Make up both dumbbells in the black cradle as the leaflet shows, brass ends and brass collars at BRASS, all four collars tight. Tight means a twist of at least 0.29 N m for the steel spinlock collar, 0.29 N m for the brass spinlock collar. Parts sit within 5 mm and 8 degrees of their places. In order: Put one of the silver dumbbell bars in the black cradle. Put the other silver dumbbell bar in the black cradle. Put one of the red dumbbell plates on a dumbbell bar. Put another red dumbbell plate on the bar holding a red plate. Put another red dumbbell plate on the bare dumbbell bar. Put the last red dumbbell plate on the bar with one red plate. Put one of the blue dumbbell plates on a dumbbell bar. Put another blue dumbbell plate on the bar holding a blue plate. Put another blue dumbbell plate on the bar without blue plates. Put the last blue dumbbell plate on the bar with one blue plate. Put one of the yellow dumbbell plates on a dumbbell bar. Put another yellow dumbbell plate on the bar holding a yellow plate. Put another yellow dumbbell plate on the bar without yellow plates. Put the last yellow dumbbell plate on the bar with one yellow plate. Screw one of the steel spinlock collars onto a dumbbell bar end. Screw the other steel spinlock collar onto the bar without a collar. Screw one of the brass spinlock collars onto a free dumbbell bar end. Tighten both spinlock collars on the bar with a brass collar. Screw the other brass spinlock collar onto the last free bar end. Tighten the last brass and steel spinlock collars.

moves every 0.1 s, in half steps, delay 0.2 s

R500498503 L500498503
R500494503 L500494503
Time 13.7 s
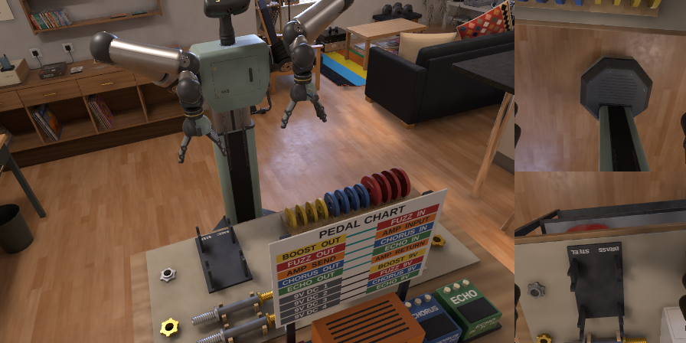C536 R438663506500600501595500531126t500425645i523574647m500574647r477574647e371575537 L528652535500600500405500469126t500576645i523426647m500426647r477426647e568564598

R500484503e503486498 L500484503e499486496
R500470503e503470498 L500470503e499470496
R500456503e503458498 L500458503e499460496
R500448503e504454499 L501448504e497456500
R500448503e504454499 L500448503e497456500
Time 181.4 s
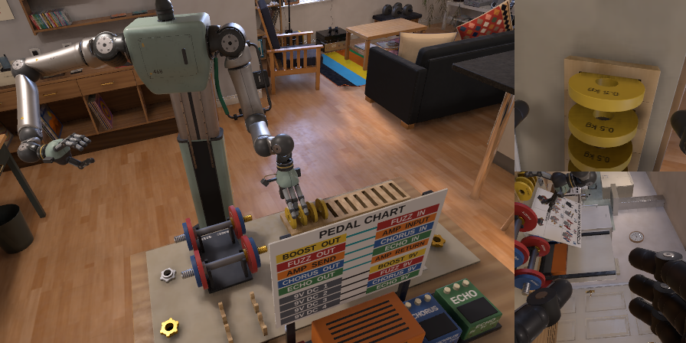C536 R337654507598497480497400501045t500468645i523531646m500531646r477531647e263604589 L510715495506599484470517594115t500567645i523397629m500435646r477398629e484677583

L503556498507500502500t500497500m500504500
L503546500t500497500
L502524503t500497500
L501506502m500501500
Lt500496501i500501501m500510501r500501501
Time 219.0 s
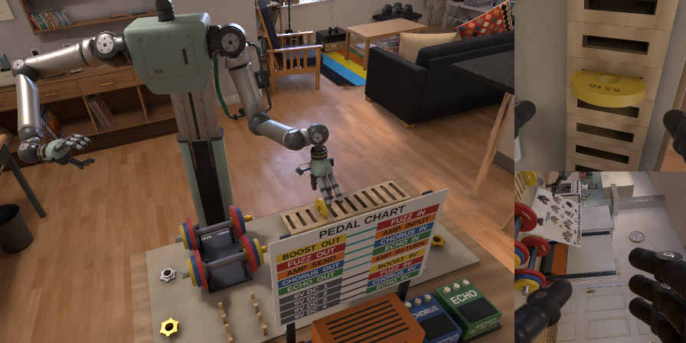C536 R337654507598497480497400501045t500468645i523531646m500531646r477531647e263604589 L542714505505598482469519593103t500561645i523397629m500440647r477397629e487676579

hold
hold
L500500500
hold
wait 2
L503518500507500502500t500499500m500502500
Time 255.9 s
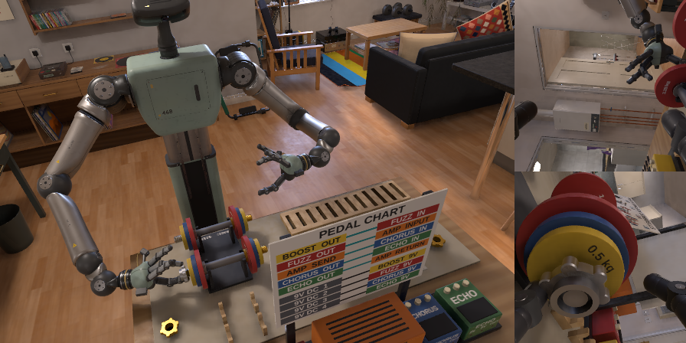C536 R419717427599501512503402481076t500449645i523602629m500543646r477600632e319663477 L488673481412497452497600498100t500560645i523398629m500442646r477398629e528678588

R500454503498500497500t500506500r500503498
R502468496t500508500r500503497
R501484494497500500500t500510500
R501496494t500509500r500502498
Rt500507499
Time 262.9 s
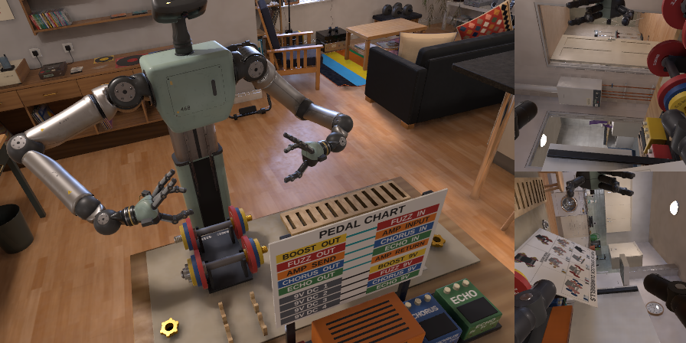C536 R433674457596497527497400499070t500455645i523602629m500543646r477602630e306631486 L515674500421497439497600498100t500560645i523398629m500442646r477398629e537677608

B498542563
B498535552
B499527540
B500516524
B501506510
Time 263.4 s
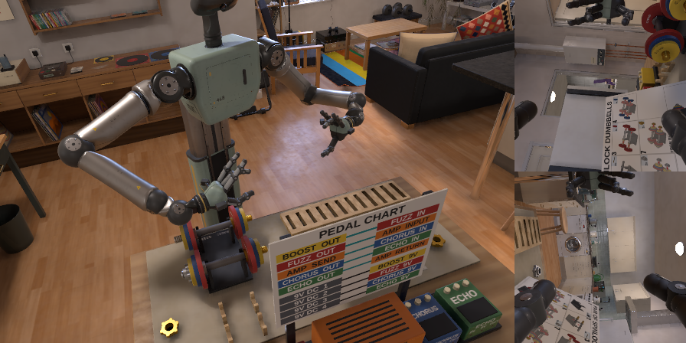C536 R479673475587497549497400499070t500455645i523602629m500543646r477602630e350631473 L550674535437496423498600497100t500560645i523398629m500442646r477398629e546677646

B506506513
B514514527
B523524544
B529531556
B532537565
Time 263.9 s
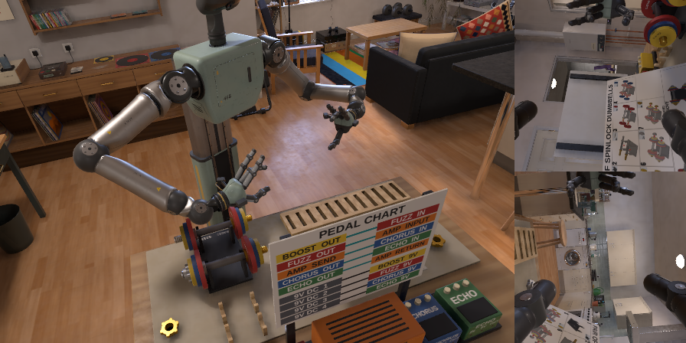C536 R492674478583496555496400498070t500455645i523602629m500543646r477602630e367631468 L558673544443497418499600498100t500560645i523398629m500442646r477398629e548677657

B533539569
B532537566
B529533560
B524527550
B518519537
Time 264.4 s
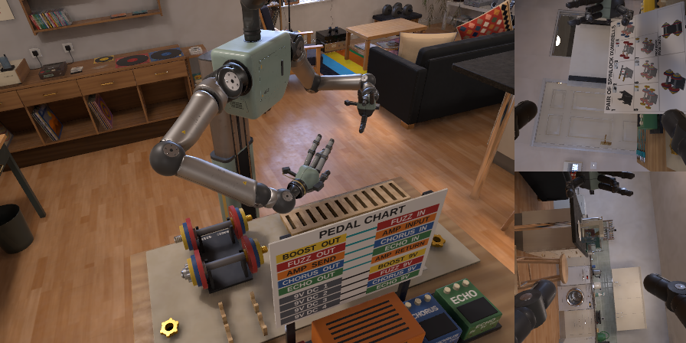C536 R547674496567497574498400498070t500455645i523602629m500543646r477602630e423631455 L595674575464497407499600497100t500560645i523398629m500442646r477398629e555677680

B510510520
hold
hold
hold
hold
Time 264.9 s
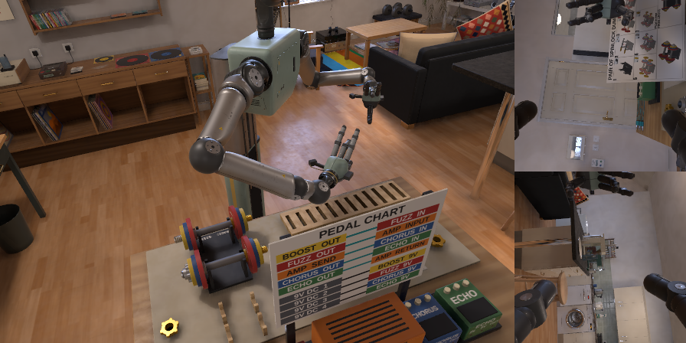C536 R564673506560497580498400497070t500455645i523602629m500543646r477602630e450631453 L605674589473497404499600497100t500560645i523398629m500442646r477398629e556677692

R505500504
hold
hold
hold
hold
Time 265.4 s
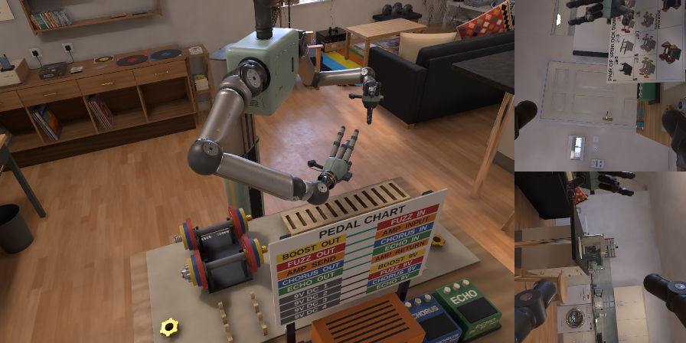C536 R564674505560497580498400497070t500455645i523602629m500543646r477602630e450631453 L605674589473497404499600497100t500560645i523398629m500442646r477398629e556677692

hold
R509506498494502505500t500503500m500497500r500501499
R520516497489506511500i500500501m500494500
R529522495484508518500t500512499i500498502m500481498r500498501
R534528494477510523500t500502500i500500501m500500501r500501499
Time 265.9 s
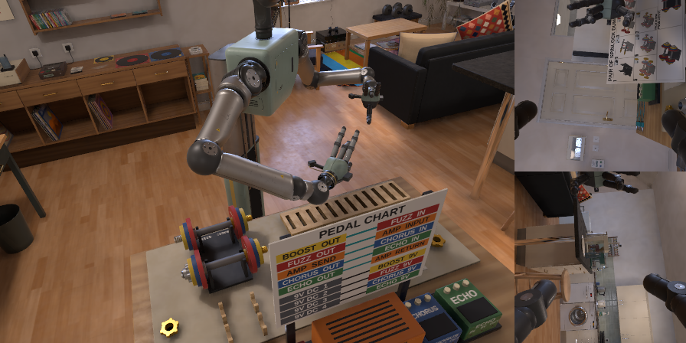C536 R565675505561501579501400500068t500456645i523602629m500541646r477601630e450631453 L604673588473497404499600497100t500560645i523398629m500442646r477398629e556677692

R537532492474512525500m500505501r500503497
R538534491474514525500i500501499r500504496
R540532489475514527500r500504496
R541532491475512527500r500503498
R541534491474512525500r500502498
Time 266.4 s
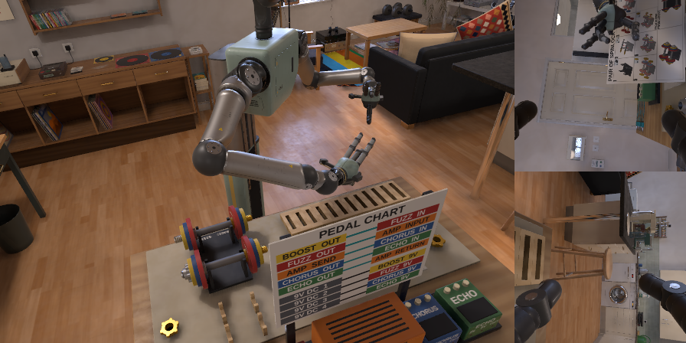C536 R575684502566530569523405519063t500459645i523602630m500539647r477599632e454631452 L604673588473497404499600497100t500560645i523398629m500442646r477398629e556677692

R541534491474514525500r500504497
R541532491474514525500
R542532492474512525500
R542534492474512528500
R542534492474514528500
